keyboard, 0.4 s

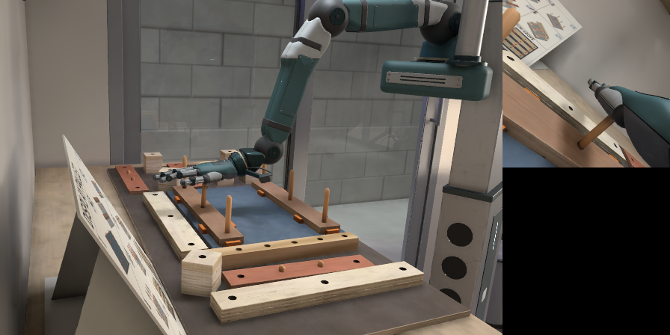R -127 360 1076, -45 88 -15, -84 -47 -28, 29, tips 55 104 74, 27 143 97, 4 154 102. Base. Camera 414, 1 24 97, 100 -5 0

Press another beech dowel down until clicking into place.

> a1 f13
